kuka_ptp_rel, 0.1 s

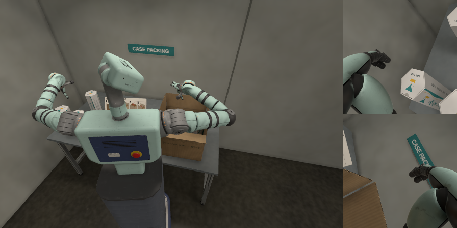R joints 24 74 -15 127 69 -61 37, 468 -272 527, 42 0 -91, 79 50 37, 81, tips 13 -31 89, 18 110 90, 4 111 91. L joints 42 66 -18 69 70 -93 71, 541 580 481, 1 1 -100, -71 -70 -1, 81, tips 12 31 89, 18 -110 90, 3 -111 90. Torso joints 448. Base. Camera -526 -190 1157, 77 -3 -64, -4 -100 0

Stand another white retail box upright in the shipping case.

R: PTP_REL {A1 0.18, A2 -0.11, A3 -0.14, A4 -0.04, A5 -0.03, A6 -0.14, A7 0.07}
L: PTP_REL {A1 -0.55, A2 -0.60, A3 -0.29, A4 -0.31, A5 -0.94, A6 1.21, A7 -0.13}
